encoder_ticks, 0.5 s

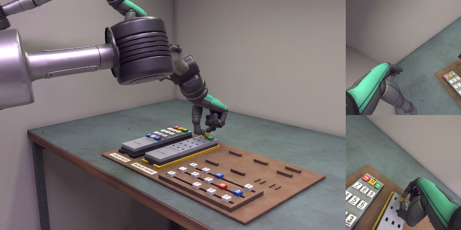R joints 109 25 -112 65 75 -48 54, 722 -135 43, 0 1 -100, 100 -3 0, 3, tips 17 33 107, 18 58 108, 7 45 65, -10 42 57, -22 41 52. L joints 116 24 -80 61 71 -80 37, 701 126 280, 0 0 -100, -100 0 0, 96, tips 15 12 123, 21 -106 124, 4 -106 125, -13 -107 122, -28 -104 102. Torso joints 180. Base. Camera -55 -800 378, 67 69 -26, 71 -70 -1
3287,2329,768,2787,2897,1496,2659,3,17,33,107,18,58,108,7,45,65,-10,42,57,-22,41,52,3366,2319,1136,2743,2860,1136,2470,96,15,12,123,21,-106,124,4,-106,125,-13,-107,122,-28,-104,102,180,0,0,2048

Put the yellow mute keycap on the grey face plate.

3289,2332,771,2788,2899,1492,2655,0,17,36,105,19,52,105,7,45,65,-10,42,57,-21,41,52,3366,2319,1136,2743,2860,1136,2470,96,15,12,123,21,-106,124,4,-106,125,-13,-107,122,-28,-104,102,180,0,0,2048
